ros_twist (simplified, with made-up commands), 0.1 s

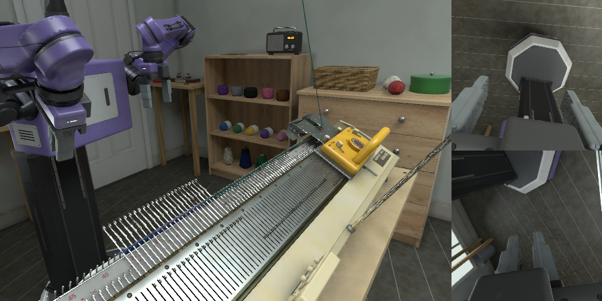R 387 -310 274, -47 17 -87, 82 -29 -50, 18. L 273 136 279, 0 0 -100, 0 -100 0, 94. Base. Camera 910 -669 458, -41 85 -34, 90 43 -3

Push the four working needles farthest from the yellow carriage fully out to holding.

right_twist: {linear: {x: 0.000, y: 0.000, z: 0.000}, angular: {x: 0.00, y: 0.00, z: 0.00}}
right_gripper: {position: 0.018}
left_twist: {linear: {x: -0.008, y: -0.003, z: 0.005}, angular: {x: 0.00, y: 0.00, z: 0.00}}
left_gripper: {position: 0.094}
cmd_vel: {linear: {x: 0.126, y: 0.000}, angular: {z: 0.05}}
